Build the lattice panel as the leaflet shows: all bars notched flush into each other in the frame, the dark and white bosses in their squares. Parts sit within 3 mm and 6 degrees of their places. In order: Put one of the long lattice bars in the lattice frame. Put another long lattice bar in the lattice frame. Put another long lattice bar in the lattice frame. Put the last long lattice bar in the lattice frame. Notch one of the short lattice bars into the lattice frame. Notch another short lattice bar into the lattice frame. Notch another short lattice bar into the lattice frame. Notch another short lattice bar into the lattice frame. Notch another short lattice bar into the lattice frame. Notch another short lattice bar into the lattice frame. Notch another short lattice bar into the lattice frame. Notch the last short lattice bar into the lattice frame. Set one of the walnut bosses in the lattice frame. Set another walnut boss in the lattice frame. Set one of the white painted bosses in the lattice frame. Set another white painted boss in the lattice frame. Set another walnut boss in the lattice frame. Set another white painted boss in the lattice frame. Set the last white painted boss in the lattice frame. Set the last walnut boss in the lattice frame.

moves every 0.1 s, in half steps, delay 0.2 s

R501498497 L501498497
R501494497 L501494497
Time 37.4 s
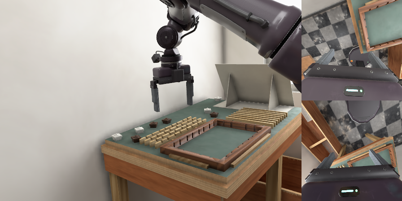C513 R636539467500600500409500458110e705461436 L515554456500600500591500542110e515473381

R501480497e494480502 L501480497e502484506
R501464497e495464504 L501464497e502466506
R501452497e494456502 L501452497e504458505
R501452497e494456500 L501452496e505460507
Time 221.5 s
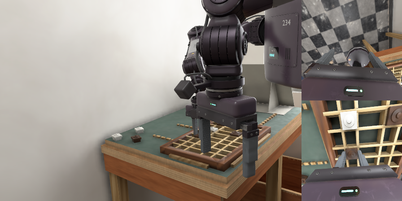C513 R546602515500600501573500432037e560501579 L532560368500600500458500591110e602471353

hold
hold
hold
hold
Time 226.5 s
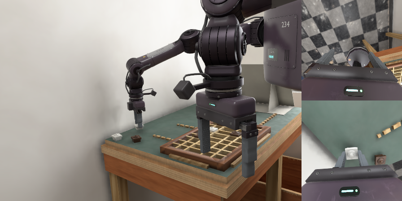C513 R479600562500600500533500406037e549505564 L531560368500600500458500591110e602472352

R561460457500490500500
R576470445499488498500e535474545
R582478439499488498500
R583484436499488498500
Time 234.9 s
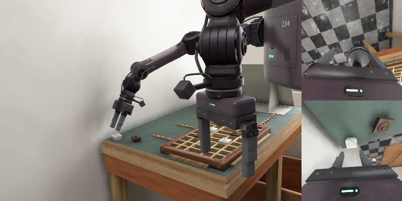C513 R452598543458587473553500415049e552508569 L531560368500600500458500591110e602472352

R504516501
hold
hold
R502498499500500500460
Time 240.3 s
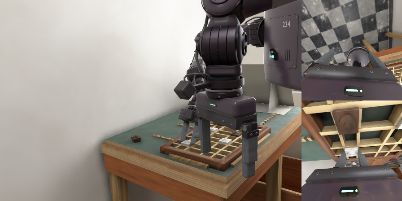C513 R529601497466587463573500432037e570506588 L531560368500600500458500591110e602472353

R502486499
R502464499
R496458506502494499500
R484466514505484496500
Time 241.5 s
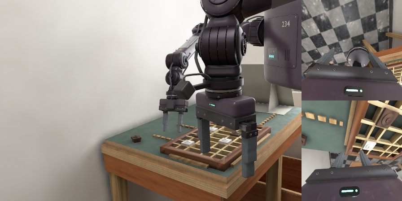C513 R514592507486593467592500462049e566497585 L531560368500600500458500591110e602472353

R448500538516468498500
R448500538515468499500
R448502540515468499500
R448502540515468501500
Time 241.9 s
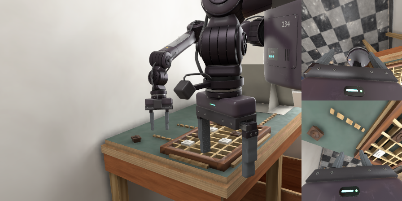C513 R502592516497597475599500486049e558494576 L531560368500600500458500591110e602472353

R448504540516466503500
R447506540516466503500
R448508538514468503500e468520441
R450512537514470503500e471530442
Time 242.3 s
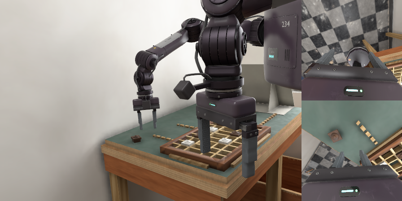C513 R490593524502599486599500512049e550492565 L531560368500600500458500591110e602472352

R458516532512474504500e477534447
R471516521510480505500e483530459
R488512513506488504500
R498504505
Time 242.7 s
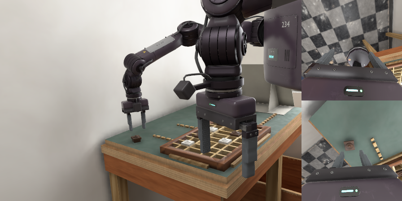C513 R478596532502600497594500534049e545497554 L531560368500600500458500591110e602472352

hold
R504498501500500500500
R503498501
hold
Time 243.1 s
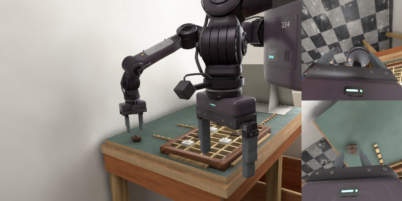C513 R476598534500600499592500539049e544499552 L531560368500600500458500591110e602472352

hold
hold
hold
R505498502
hold
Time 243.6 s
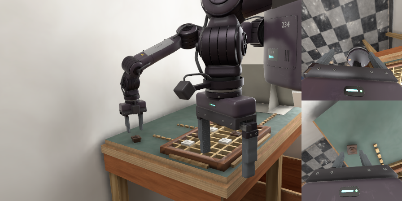C513 R476598534500600499592500539049e544499552 L531560368500600500458500591110e602472352

hold
hold
R504518501
R506536500
R506540500
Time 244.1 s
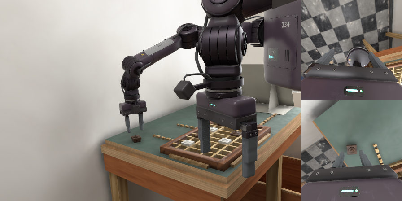C513 R476597534500600499592500539049e544499552 L531560368500600500458500591110e602472352

R503532501
R503518501
hold
hold
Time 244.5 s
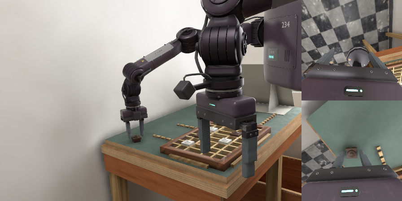C513 R477606534500600499592500539049e543504550 L531560368500600500458500591110e602472352

R505500502500502500460
R505500502500502500460
R503498501500500500460
R503498501
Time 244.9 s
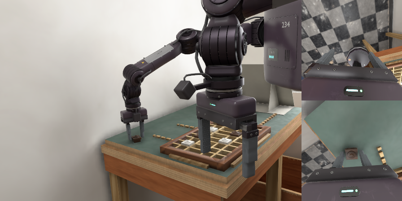C513 R477606534500600499592500539049e543504550 L531560368500600500458500591110e602472352

R504498501501500502490
R504498501500500500490
R503496501500500500490
R503488501
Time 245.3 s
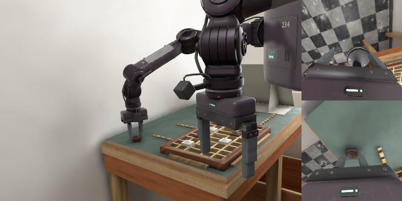C513 R477606534500600500592500539037e544504551 L531560368500600500458500591110e602472352

R503476501
R504462501
R508452499
R523448487500496500500
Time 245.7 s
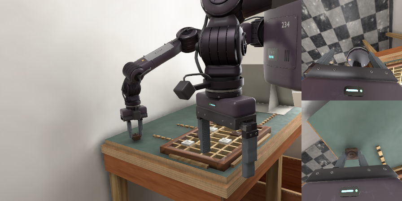C513 R477603534500600500592500539037e544503551 L531560368500600500458500591110e602472352

R545450471500490500500
R567460455500488500500
R582470443499488498500
R587478439499488498500e511482519
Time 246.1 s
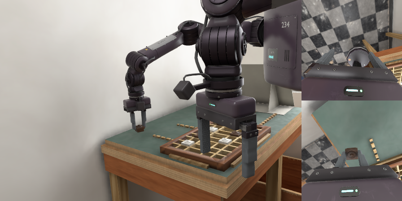C513 R483592529499600500590501543037e546495557 L531560368500600500458500591110e602472352

R588486437499486498500e509484512
R590492436499486498500
R588494437500486500500
R588496437500486500500
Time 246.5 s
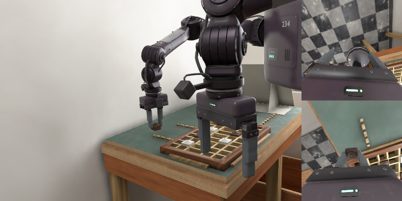C513 R502588515500600500585500552037e550490564 L531560368501600500458500591110e602472352

R590500436499486498500
R588504437499486498500
R588506437500486500500e483498466
R588510437498488501500
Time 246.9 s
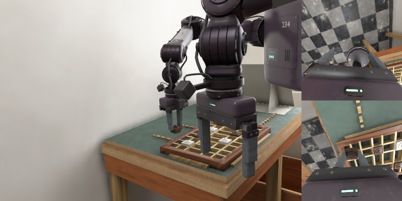C513 R521588501500600500579500561037e550490564 L531560368500600500458500591110e602472353

R588514437497488499500
R585520440499486498500
R577528447500486500500
R556534461500490500500
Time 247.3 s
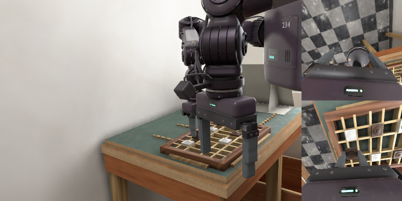C513 R540591486500600499573500568037e546491556 L531560368500600500458500591110e602472353

R535534479500494500500
R514520493
R504506501
hold
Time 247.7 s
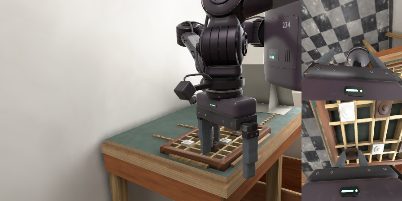C513 R551598479500600500568500573037e542497545 L531560368500600500458500591110e602472353

hold
hold
hold
R499498503
hold
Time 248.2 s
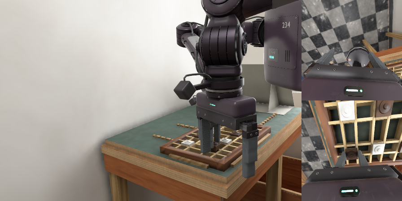C513 R551598479500600500568500573037e542497544 L531560368500600500458500591110e602472353

hold
R501498502
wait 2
R503504501
R503510501
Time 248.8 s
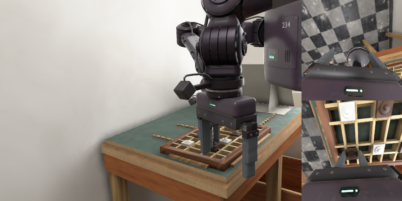C513 R551598479500600500568500573037e542497545 L531560368500600500458500591110e602472353

R501512502
R501512502
R501514502
R503516501
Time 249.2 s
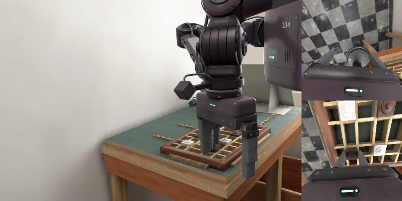C513 R551600478500600500568500573037e542498544 L531560368500600500458500591110e602472353

R503510501
hold
hold
R503504501498498501512
hold
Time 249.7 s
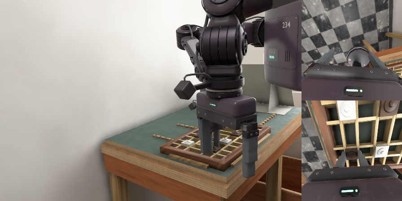C513 R551602478500600500568500573037e542500544 L531560368500600500458500591110e602472353

R503504501500500500500
hold
hold
R501500504
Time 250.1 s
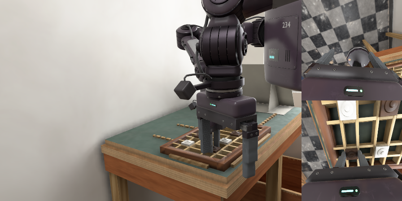C513 R551602478500600500568500574037e542500544 L531560368500600500458500591110e602472353

R503488503
R503468503e501476504
R504450511
R510442528
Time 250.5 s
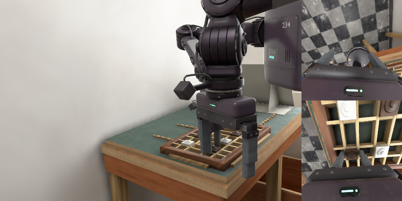C513 R551602478500600500568500574049e542500544 L531560368500600500458500591110e602472353

R517434541500500500531
R519420546e526440548
R519414548e535424549
R519414546e544422550
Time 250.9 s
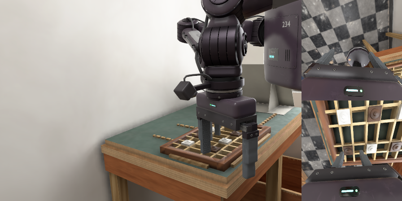C513 R552590483500600500568500574049e544492551 L531560368500600500458500591110e602472353

R517428541e543436544
R515448535e535460538
R511470524e521484529
Re507494508
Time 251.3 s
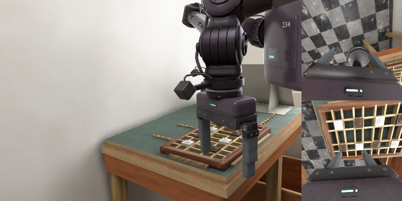C513 R556571493499600499568501574074e553476562 L532560368500600500458500591110e602472353

R501498504
hold
hold
hold
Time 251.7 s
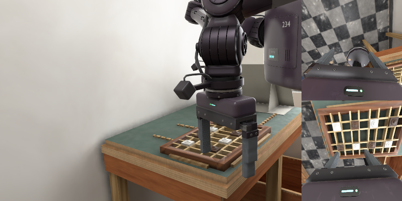C513 R557568496500600500568500574080e556473565 L531560368500600500458500591110e602472353

hold
hold
hold
hold
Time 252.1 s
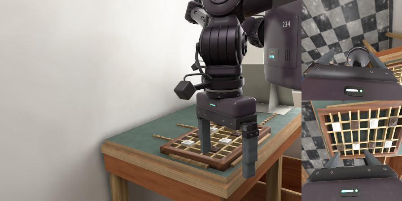C513 R557568496500600500568500574080e556473565 L531560368500600500458500591110e602472353

hold
hold
hold
hold
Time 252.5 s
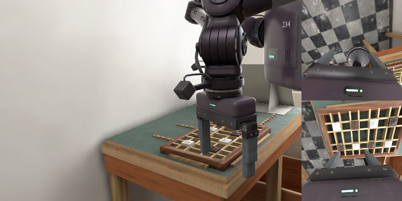C513 R557568496500600500568500574080e556473565 L531560368500600500458500591110e602472353

done
